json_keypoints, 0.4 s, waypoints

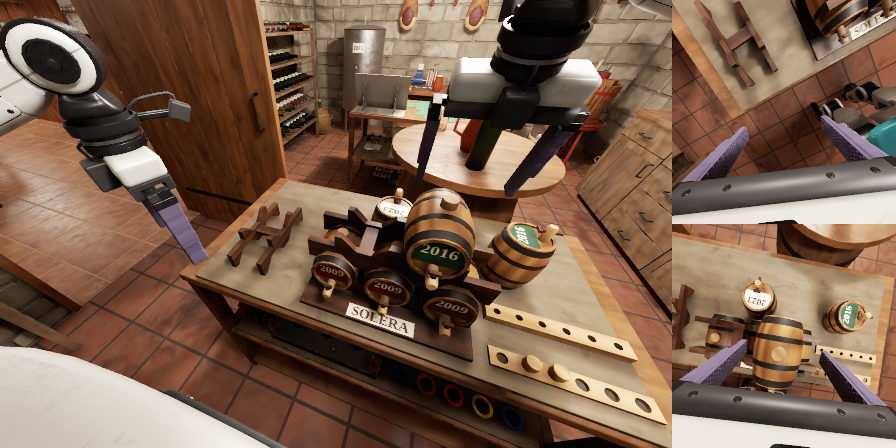R 526 -60 360, 26 -1 -96, 3 -100 2, 128. L 320 390 269, 0 0 -100, -34 -94 0, 128. Base. Head 20 42. Camera 148 29 555, 70 25 -67, 34 -94 0
{"right": {"points": [494.1, -58.6, 476.2, 523.6, 14.4, 359.3, 528.1, -133.5, 361.7]}, "left": {"points": [319.6, 390.2, 388.9, 294.2, 320.6, 269.0, 345.2, 459.4, 268.9]}, "base": [0.0, 0.0, 0.000], "head": [0.349, 0.734]}

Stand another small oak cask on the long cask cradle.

{"right": {"points": [552.2, -110.4, 493.6, 539.0, -71.5, 358.8, 622.6, -187.0, 398.5]}, "left": {"points": [319.7, 390.2, 388.9, 294.3, 320.6, 269.0, 345.3, 459.5, 268.9]}, "base": [0.2, -0.1, 0.000]}
